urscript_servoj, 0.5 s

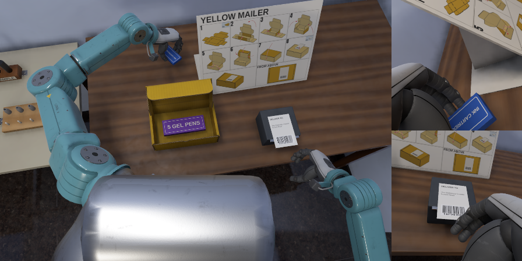R joints 38 46 -33 122 62 -76 40, 432 -147 914, -27 35 -90, 93 33 -15, 48, tips 15 15 125, 21 79 125, 4 78 125. L joints 48 66 -41 88 73 -53 1, 554 419 890, 0 -5 -100, -97 23 -2, 37, tips 15 -18 125, 21 -69 125, 4 -70 125. Torso joints 285. Base. Camera 110 5 1736, 28 19 -94, 58 -81 1
servoj([0.6657, 0.8059, -0.5768, 2.1341, 1.0885, -1.3347, 0.7067]) # right
rq_move(127) # right
set_thumb([0.015, 0.015, 0.125]) # right
set_index([0.021, 0.079, 0.125]) # right
set_middle([0.004, 0.078, 0.125]) # right
servoj([0.8336, 1.1491, -0.7131, 1.5445, 1.2791, -0.9211, 0.0224]) # left
rq_move(157) # left
set_thumb([0.015, -0.018, 0.125]) # left
set_index([0.021, -0.069, 0.125]) # left
set_middle([0.004, -0.070, 0.125]) # left
set_torso([0.285])
set_base([0.000, 0.000, 0.0000])

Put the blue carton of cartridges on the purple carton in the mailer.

servoj([0.6638, 0.8013, -0.5805, 2.1220, 1.0908, -1.3351, 0.7016]) # right
rq_move(126) # right
servoj([0.7957, 1.1164, -0.6497, 1.5290, 1.2555, -0.9574, 0.0074]) # left
rq_move(197) # left
set_thumb([0.016, -0.032, 0.122]) # left
set_index([0.021, -0.061, 0.123]) # left
set_middle([0.004, -0.065, 0.124]) # left
set_torso([0.299])
set_base([0.000, 0.000, 0.0002])
